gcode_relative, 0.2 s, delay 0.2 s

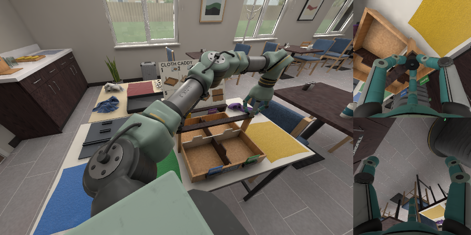R 335 -407 241, 0 0 -100, 0 100 0, 142, tips 0 -82 147, 71 41 147, -71 41 147. L 642 277 177, -1 0 -100, 83 -56 -1, 24, tips 0 18 144, 14 -14 144, -20 -9 145. Base. Head 58 40. Camera 70 71 548, 40 65 -64, 85 -53 0

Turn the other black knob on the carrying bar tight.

T1 G91 G1 X0.3 Y0.1 Z0.0
T2 G91 G1 X-0.8 Y-0.1 Z-0.2 A0.0 B0.0 C-2.8 S7.8
T2 M100 (thumb) 0.0 1.2 0.6
T2 M100 (index) -0.2 -3.7 2.5
